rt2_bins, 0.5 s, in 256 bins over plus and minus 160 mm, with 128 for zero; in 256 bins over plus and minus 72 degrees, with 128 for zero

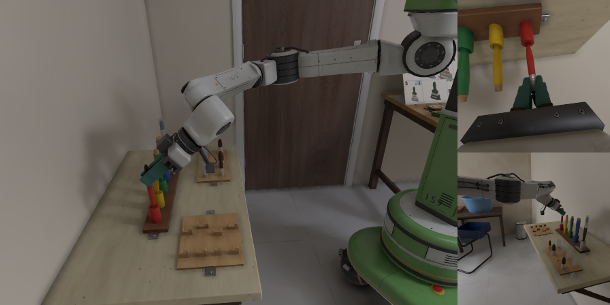R 1067 -160 149, 75 -23 -62, 29 96 -1, 13. Camera 1158 489 526, -39 -80 -46, -89 46 -4

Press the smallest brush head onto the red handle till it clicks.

0 128 128 134 128 128 128 185
